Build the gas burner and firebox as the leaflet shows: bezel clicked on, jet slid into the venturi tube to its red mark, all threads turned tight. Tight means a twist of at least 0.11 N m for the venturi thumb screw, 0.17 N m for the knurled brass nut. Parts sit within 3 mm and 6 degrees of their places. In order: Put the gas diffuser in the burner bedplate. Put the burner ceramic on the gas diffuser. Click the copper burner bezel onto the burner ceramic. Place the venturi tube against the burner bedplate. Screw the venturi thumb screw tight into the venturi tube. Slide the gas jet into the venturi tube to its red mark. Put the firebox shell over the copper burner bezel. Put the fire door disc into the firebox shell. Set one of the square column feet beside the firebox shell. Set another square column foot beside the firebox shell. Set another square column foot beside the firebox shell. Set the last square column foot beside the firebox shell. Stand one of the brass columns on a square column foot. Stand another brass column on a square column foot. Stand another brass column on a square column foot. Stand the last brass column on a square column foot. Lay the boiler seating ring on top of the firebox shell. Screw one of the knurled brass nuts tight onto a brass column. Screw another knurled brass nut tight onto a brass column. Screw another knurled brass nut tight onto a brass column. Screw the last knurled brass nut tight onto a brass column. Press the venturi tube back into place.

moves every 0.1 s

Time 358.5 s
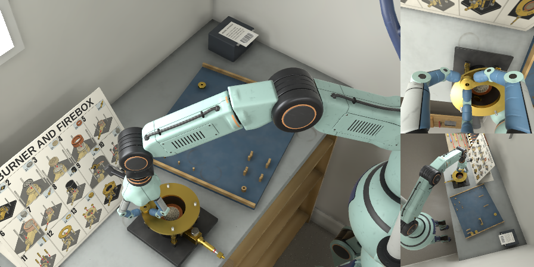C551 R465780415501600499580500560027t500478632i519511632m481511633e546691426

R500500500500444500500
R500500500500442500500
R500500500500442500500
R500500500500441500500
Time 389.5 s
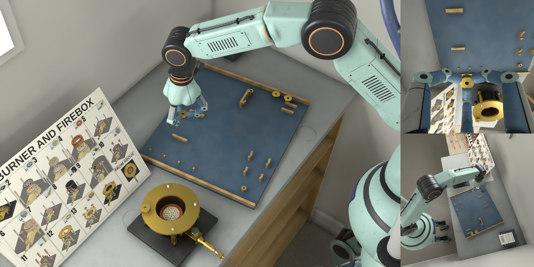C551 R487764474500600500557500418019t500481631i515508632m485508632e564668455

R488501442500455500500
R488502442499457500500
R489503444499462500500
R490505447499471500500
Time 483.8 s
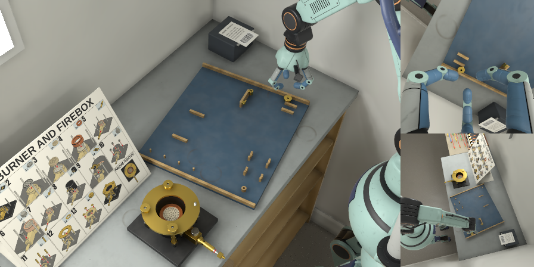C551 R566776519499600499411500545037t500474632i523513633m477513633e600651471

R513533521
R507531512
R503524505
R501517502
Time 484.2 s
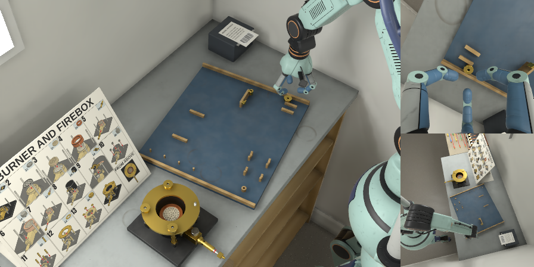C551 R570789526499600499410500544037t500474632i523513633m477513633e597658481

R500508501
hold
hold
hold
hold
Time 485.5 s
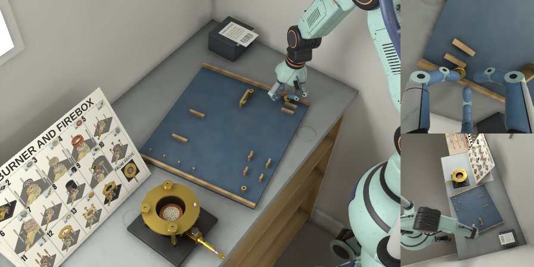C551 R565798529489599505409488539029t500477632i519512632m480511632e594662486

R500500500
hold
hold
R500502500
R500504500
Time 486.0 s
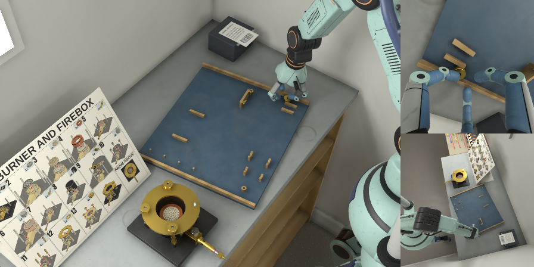C551 R565799529489599505409488539030t500477632i519512632m480512633e594662486

R500503500
hold
Rt500500501
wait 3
R499501500
R496501502
R493501504t500499501
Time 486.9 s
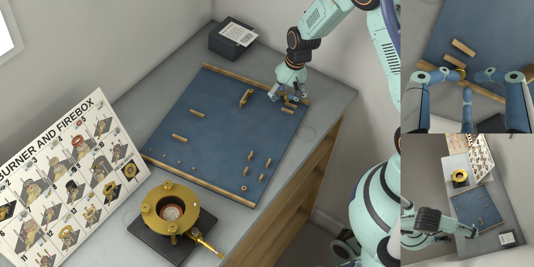C551 R564799529489599505409488539030t500477632i519512632m480512633e594663486

R491501504
R490502503
R490502500t500500501
R490501498
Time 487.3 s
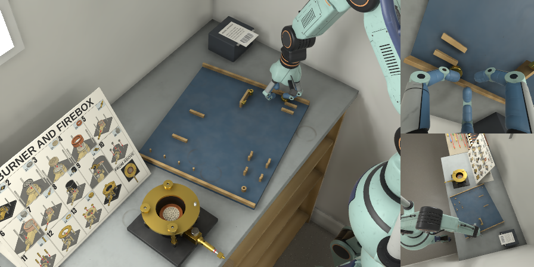C551 R560799530489599505409488539030t500477632i519512632m480512633e592664487

R490501496
R491502495
R491502495
R490501495t500499502
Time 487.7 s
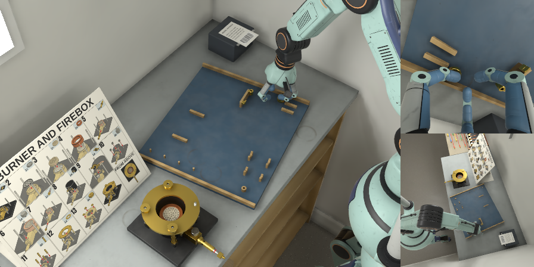C551 R557799528489599505409488539029t500478632i519512632m480512633e590665486

R490501495
R491502496t500498502
R493502497
R495501498
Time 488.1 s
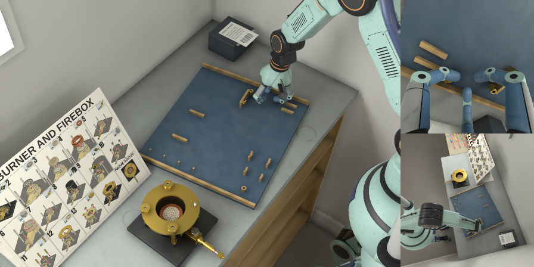C551 R553799526490599505409489539030t500477633i519512632m480512633e588665485

R497501499
hold
R500497500
R500495500t500500499
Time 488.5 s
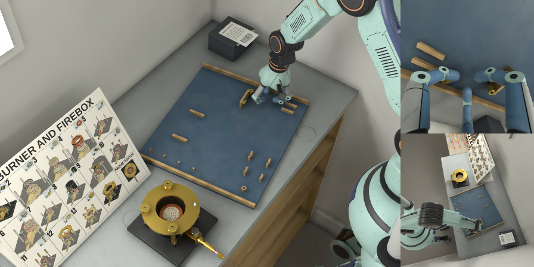C551 R552799526489599505409488539031t500476634i519512632m480512633e588665484

R500496500t500501499
Rt500501499
hold
hold
R500493500
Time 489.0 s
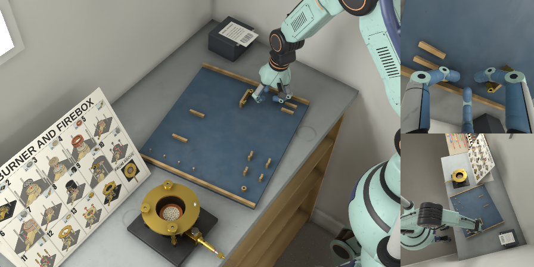C551 R552798526489599505409488539030t500477633i519512632m480512633e589664484

R500486500500498500500t500497500i504501500m497502500
R502484499500487497500
R504485498501473494500i503501500
R506491497500462493500
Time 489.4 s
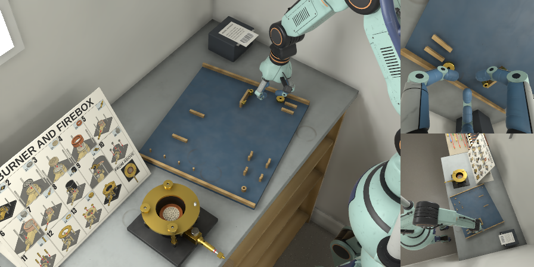C551 R553791526492600504402492519036t500474633i523513632m477513633e591661481

R508497497499458492500
R508501497499469494500
R507502497499483497500
R504501498500493499500
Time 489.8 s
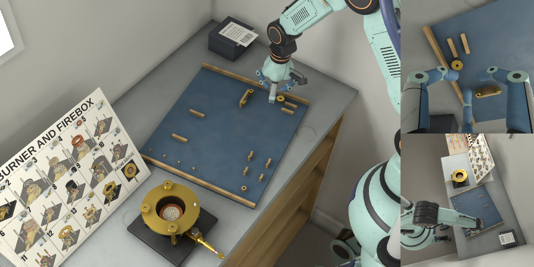C551 R557791524499600500404499473037t500474633i523513632m477513633e590661481

hold
R500500500
hold
hold
R504503501499503500500
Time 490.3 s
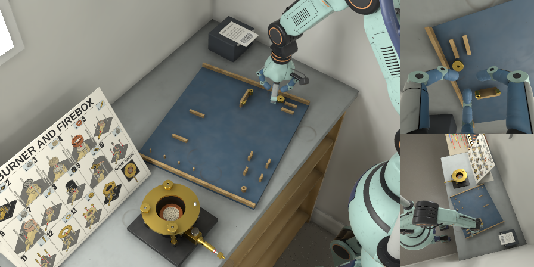C551 R557791524500600500404500471037t500474633i523513632m477513633e590661481

R509507501499507500500
R512513502500511499500
R512517502500513499500
R507519501500509500500
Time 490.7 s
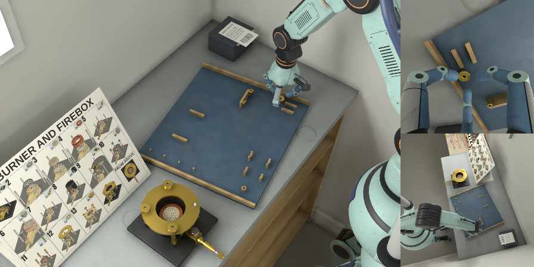C551 R562797525500600499401500488037t500474633i523513632m477513633e590663484

R502517500
R501513499
R500507500
R500505500
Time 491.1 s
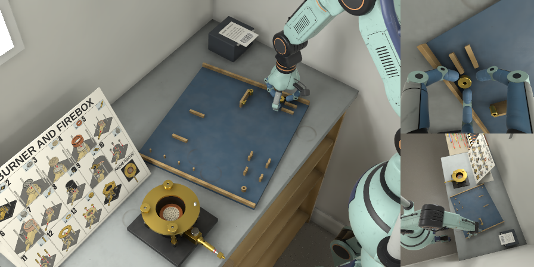C551 R562801525501600500401501489037t500474632i523513632m477513633e589666486

Rt500506500i496498500m504497500
hold
Ri496498500m504497500
Rt500499500i496498500m505498500
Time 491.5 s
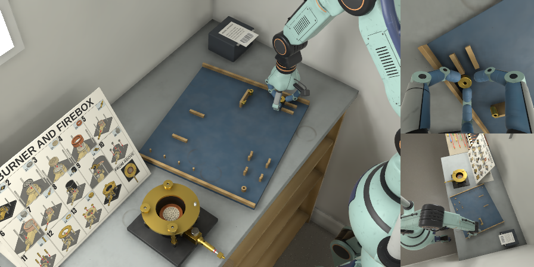C551 R563801525502600500401502489028t500478632i519511632m481511633e589666486

Ri496498500m505498500
Ri496498500m501500500
Ri496498500
Ri496498500
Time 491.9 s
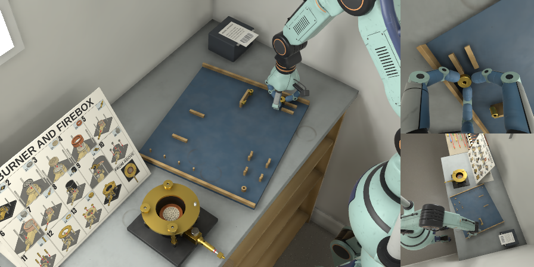C551 R562801525501600500401501489025t500477632i515509632m483510633e589666486

Ri496498500
Ri496497500
Ri496497500
Rt500502500i499499499m502499499
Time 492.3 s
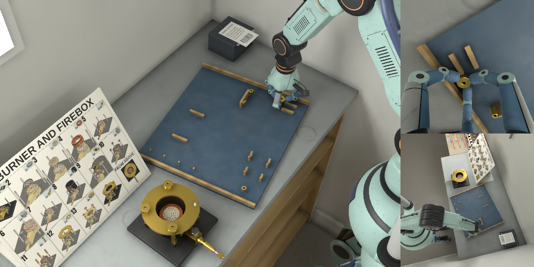C551 R562801525501600500401501489021t500477632i510506633m482511633e589666486

Rt500505499i497498497m505496497
Rt500507498i494497495m508495495
Rt500507497i493496495m508495494
Rt500507497i495497496
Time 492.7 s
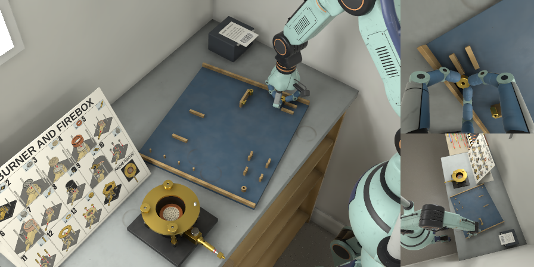C551 R563801525501600500401501489018t500478632i509505631m484510632e589666486

Rm508494495
Ri496497497m507494495
Rm506493496
hold
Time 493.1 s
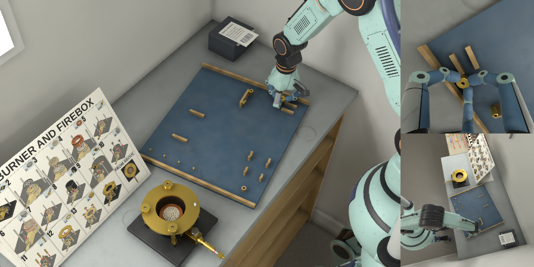C551 R563801525501600500401501489018t500478632i509505631m485510632e589666486

R499502500
R499499500
R499493501
R499484500i498498498m504493496
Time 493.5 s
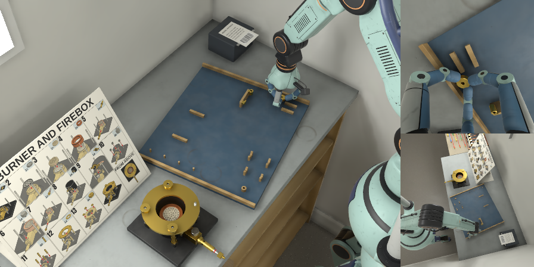C551 R562799525500600500401500489018t500478632i509505631m485510632e589665486

R500473500500498500500t500506497i499499500m503494497
R499463499500494500500
R496454494500484500500m503493497
R492450487500473500500i499498499m504493496
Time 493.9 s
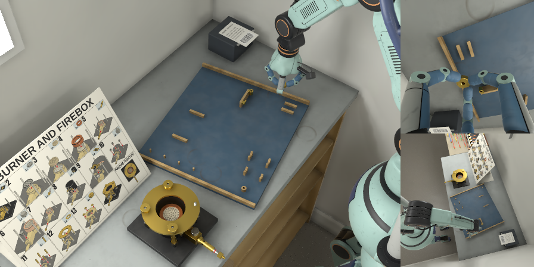C551 R561784524500600500403500477018t500478632i509505631m484510633e595656477

R485454476500466500500t500507496i498497498m505492495
R478461466499463499500i497497498
R473470458499460499500t500508495i497497497m506491494
R471480453499458500500
